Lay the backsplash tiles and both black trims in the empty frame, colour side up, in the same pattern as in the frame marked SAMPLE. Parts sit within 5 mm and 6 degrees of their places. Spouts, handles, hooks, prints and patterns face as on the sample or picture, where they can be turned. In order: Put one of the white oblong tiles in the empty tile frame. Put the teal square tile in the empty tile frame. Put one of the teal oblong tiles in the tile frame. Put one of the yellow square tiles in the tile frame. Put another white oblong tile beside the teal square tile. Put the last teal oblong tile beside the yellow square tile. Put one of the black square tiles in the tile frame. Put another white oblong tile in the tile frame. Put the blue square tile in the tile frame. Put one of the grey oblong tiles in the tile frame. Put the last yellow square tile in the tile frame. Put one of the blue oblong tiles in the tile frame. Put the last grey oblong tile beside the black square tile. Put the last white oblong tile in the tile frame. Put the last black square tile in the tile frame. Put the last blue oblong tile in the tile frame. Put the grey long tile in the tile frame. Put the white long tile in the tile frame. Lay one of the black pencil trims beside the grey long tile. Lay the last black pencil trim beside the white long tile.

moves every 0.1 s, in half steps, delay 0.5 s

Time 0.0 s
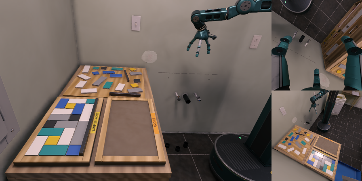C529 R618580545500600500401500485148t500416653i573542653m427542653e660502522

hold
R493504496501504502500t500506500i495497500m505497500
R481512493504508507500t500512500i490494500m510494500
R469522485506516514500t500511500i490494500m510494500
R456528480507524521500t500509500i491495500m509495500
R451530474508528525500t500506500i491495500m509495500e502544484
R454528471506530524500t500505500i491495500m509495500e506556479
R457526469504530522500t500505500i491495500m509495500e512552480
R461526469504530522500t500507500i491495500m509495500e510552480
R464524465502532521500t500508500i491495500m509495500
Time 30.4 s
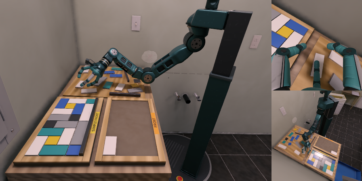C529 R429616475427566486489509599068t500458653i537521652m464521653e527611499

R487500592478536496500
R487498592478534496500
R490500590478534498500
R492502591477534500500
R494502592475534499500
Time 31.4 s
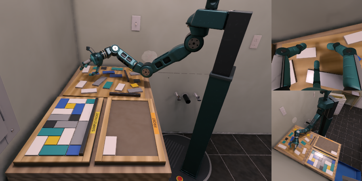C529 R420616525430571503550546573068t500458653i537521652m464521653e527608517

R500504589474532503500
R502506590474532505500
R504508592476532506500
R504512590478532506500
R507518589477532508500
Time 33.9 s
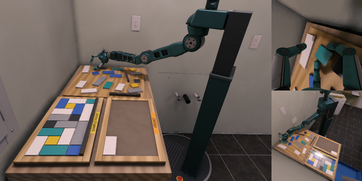C529 R421632587429569513568572488065t500459653i536521652m465520653e527593540

Rm510494498
hold
hold
R500496500i493496498e501498498
R500482500e501484498
R500464500m508495497e501470498
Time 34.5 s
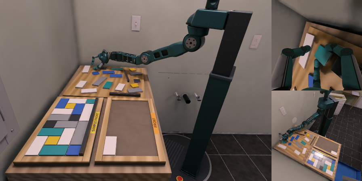C529 R421633586429569513568572488049t500472651i531518652m470517653e528593540

R500448500e502462499
R502446501e503464497
R500454500e501462498
R500460500e501462498
R500460500e501462498
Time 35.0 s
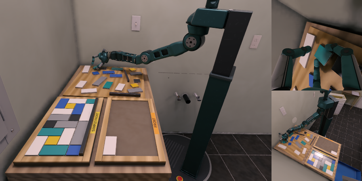C529 R421631586429570512569572488048t500474651i531518652m471517653e528592540

R500460500e501460498
R500462500e501460498
R500462500e501462498
R500462500e501464498
R500464500e501464498
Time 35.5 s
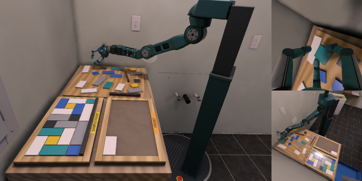C529 R421619586429569513568572488048t500474651i531518652m471517653e528583540

R500464500e501464498
R500466500e501462498
R500476500e498458499
Re498470499
R500498500
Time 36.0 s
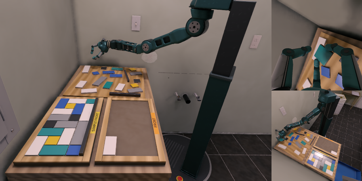C529 R421609586429569513568572488048t500474651i531518652m471517653e528573540

R500500500
hold
hold
R514500481502494501500
R528504460502486501500
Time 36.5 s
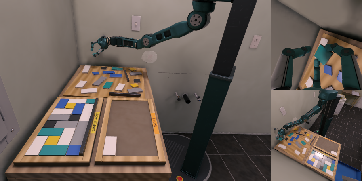C529 R421603586429569513568572488048t500474651i531518652m471517653e528564540

R547512434500478500500
R560512419498470499500
R567516408498466499500
R565514408500466500500
R565514406500466500500
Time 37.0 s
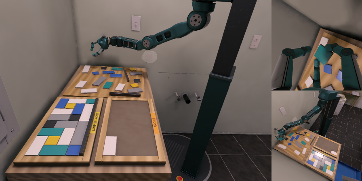C529 R423603584429569511569572490048t500474651i531518652m471517653e529566539

R565514406500466500500
R563514405500464500500
R563514407498464499500
R563512407498464499500
R563512407498466499500
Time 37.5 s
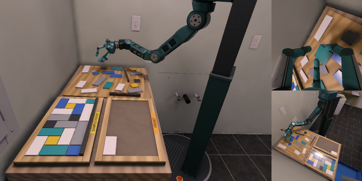C529 R438607563429570493569572508048t500474651i531518652m471517653e543586531

R563514405499466502500
R564514403499464502500
R561512405498464499500
R561512407498464499500
R563512405498464499500
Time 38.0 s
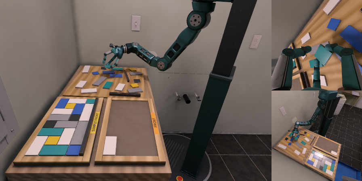C529 R456611539434570472564571528048t500474651i531518652m471517653e555597522

R563512405500466500500
R563512405500466500500
R561512407498464499500
R561512407498464499500
R561512407498466499500
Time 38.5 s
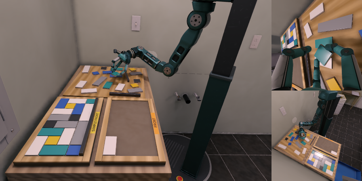C529 R473614514445570454553571546048t500474651i531518652m471517653e565603514

R563512405500466500500
R563510405500466500500
R563510405498466499500
R561512407498466499500
R561514407498466499500
